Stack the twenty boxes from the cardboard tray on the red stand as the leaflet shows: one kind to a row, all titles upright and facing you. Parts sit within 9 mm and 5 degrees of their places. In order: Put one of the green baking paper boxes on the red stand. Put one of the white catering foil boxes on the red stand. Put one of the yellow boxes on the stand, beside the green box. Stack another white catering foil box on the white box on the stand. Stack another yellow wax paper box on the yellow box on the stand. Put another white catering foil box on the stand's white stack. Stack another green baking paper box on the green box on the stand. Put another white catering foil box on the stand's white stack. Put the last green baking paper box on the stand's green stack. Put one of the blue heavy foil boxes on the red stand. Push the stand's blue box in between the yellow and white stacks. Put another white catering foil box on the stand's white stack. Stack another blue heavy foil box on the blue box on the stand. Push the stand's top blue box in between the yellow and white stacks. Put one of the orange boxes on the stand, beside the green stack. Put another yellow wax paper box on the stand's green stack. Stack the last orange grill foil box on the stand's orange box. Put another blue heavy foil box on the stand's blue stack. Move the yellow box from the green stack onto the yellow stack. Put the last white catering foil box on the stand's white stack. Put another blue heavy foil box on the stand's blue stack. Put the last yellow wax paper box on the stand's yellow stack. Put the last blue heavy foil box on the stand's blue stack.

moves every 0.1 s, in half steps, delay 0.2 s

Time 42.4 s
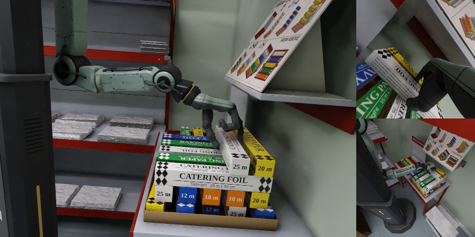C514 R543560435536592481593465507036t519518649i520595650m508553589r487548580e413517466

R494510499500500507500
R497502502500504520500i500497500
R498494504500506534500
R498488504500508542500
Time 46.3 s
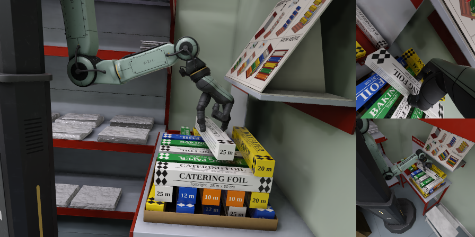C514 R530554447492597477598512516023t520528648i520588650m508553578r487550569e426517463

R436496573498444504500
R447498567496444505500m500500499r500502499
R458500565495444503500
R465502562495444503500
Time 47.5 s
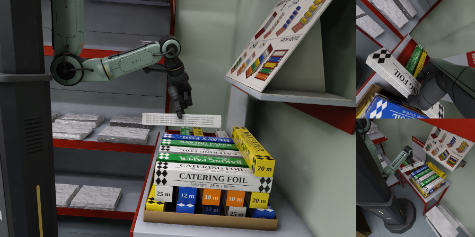C514 R508555489525592469515528595024t520528648i519588650m508554576r487552567e412517463

R531516554489446498500
R537516555489446498500
R541516554489446498500t500514497
R546516553489446498500
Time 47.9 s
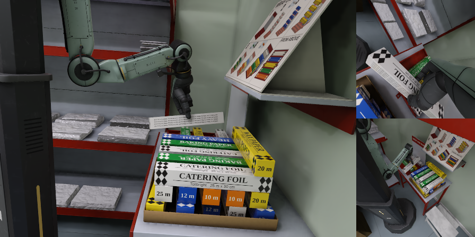C514 R516559503540588475471538588024t520528648i519588650m508554576r487552567e427517467

R551516554489446498500
R558518554490446497500
R563520553492446496500
R567520553492446496500
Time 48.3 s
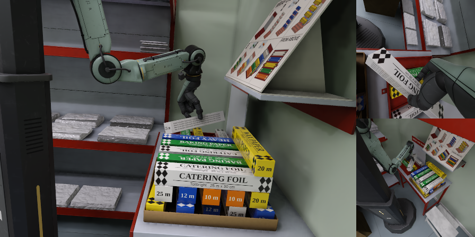C514 R528564516550586486440546565024t520528648i519588650m508554576r487552567e443513475

R569518552492446496500
R569518549495448496500
R566518544495452496500
R562516539497456495500
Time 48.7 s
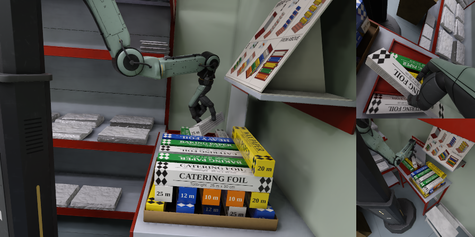C514 R543569528554584502420551533024t519528648i519588650m508554576r487552567e460505485

R558512533499460496500
R546510523499466496500
R530506515499476496500
R512502506500488497500
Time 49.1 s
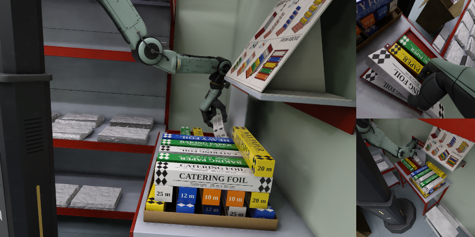C514 R556573536554583517416554506024t519528648i519588650m508554576r487552567e475495492

R501498502
hold
hold
R502514499500502503500
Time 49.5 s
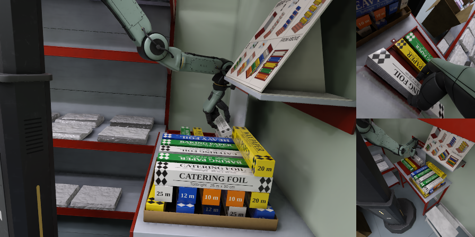C514 R558573537554582520416555501024t519528648i519588650m508554576r487552567e476493493

R505530497498502504500
R505530497
R502522499
R497508500
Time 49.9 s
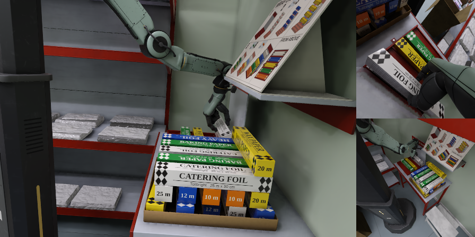C514 R558578537552583519415553502024t519528648i519588650m508554576r487552567e480490494

R497500500
hold
hold
R500500500t500511498i502488498
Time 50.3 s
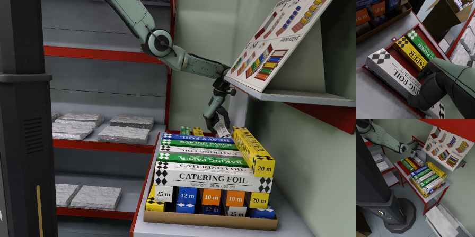C514 R558580537552583519415553502024t519528648i519588650m508554576r487552567e480490495

R500502500t500504500i501496500
Rt500499500i500501500
hold
R500500500t500499500i500501500
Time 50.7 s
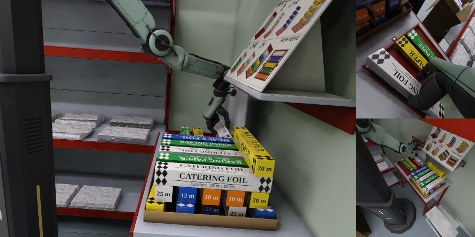C514 R558580537552583519415553502025t519527648i520588650m508554576r487552567e480489495

R503500500
R506490501t500498500i500502500
R507480500t500497500i500503500
R503472498t500496500m500500501r500499501
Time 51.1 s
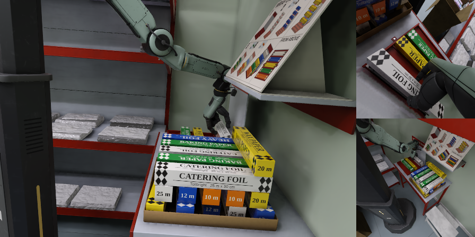C514 R559580537552583519415553502028t519525648i520590650m508554576r487552567e481489495

R497468500498502501500t500496500i500501500m500499507r500498506
R482472496500506503500r500496508
R468478493500512503500m500500507r500497508
R451484483499522506500t500499500m500500507r500499506
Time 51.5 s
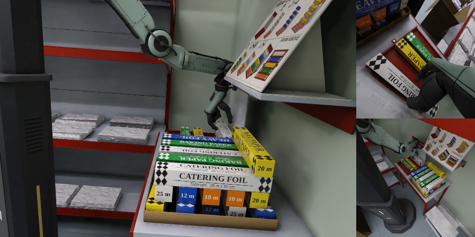C514 R559573537552583518415553502033t519521648i519593650m508553580r487550571e480490494

R437484477500532507500m500500506r500500504
R430484467504540509500m500500505r500500503
R429482460505548511500
R435482453507552510500
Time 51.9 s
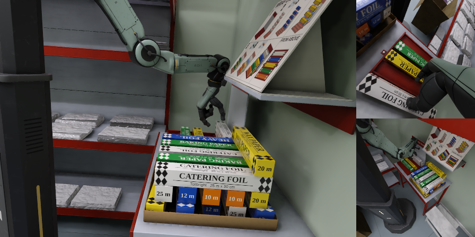C514 R547569532551586509415549519034t519520648i519593650m508553588r487548578e469499490

R441482449510552510500
R450482447513552511500
R459482446514554510500
R467482443516552508500
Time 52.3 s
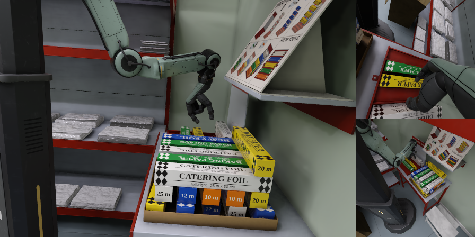C514 R532564520544589495428539558034t519520648i519593650m508553590r487548580e452510478

R471484442519552509500
R477486440519552509500
R481486440520550508500
R486486439522550507500
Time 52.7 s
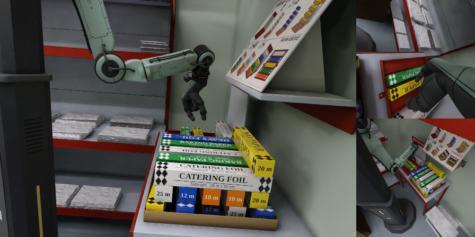C514 R525561509537593492451527583034t519520648i519593650m508553590r487548580e443514471

R490488438521550505500
R496488439521550505500
R500488438521550505500
R503490436522550504500
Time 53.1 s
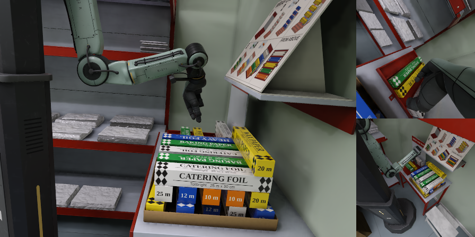C514 R522558495529595495485510598034t519520648i519593650m508553590r487548580e432516465

R506492437521550502500
R511492436521550502500
R516492437520550500500
R519494437519550499500
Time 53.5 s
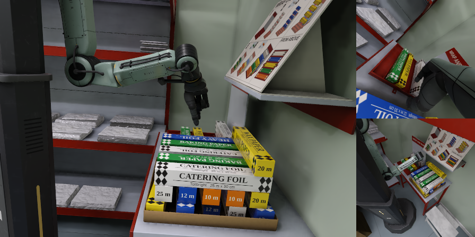C514 R523556482526597501523493597034t519520648i519593650m508553590r487548580e424517463

R522494438519550499500
R526496437519550499500
R531496436518552497500
R535498436516552498500
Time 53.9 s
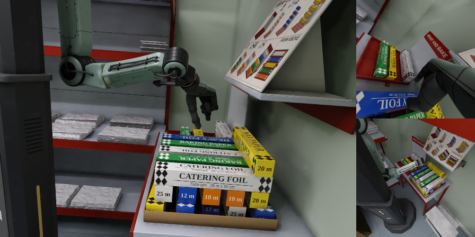C514 R529554466527596508561477576034t519520648i519593650m508553590r487548580e418517464

R539500438515552497500
R545500439514552495500
R549500438511554495500
R556502440509554496500
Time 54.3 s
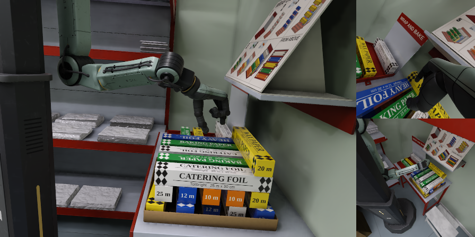C514 R538553452532594509584467542034t519520648i519593650m508553590r487548580e418517464

R561504444507552495500
R560504453502544496500
R553504464500532497500
R549504475499518498500
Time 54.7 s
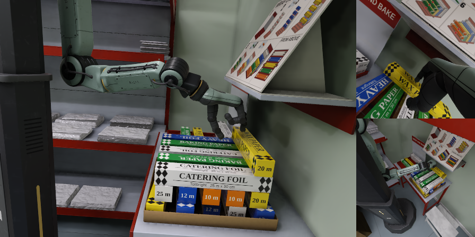C514 R550554439536593502593464506034t519520648i519593650m508553590r487548580e422517462

R546506482498508501500
R532504490498502501500
hold
hold
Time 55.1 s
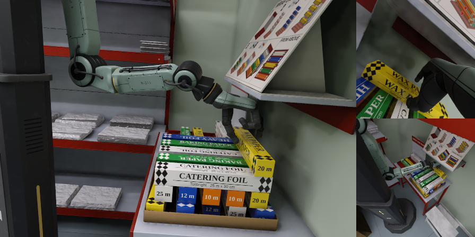C514 R560555435536593500593464498034t519520648i519593650m508553590r487548580e430516460

hold
hold
R500516500t500498500i500501500
R500530500i500502500
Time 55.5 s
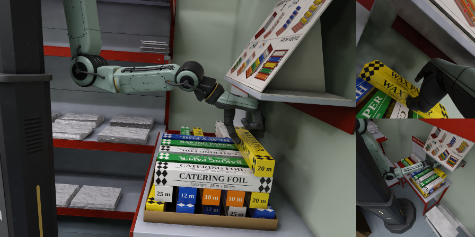C514 R559555435536593499593464498034t519520648i519593650m508553590r487548580e430516460

R496528501
R491518501
R490512500500500503500
R490508500500500507500
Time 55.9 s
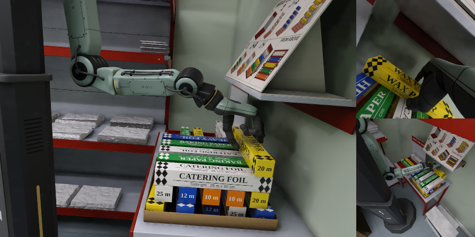C514 R559561435536593499593464498037t519518648i519596650m508553590r487548580e429516460

R491500501500500517500i500498500
R491492501500500524500
R494492499500500517500
Ri500498500
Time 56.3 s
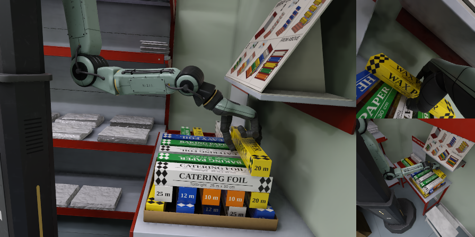C514 R556561435525597499597475498037t519518648i519596650m508553590r487548580e431516459

Ri500498500
hold
hold
R507500500t500501500
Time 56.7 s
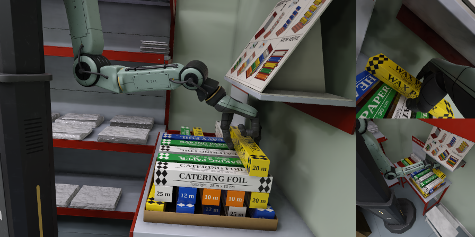C514 R556561435522597499597478498037t519518648i519595650m508553590r487548580e432516459

R513500501t500504500i501500500
R510500500t500505500i500501500
hold
R500498500t500504500
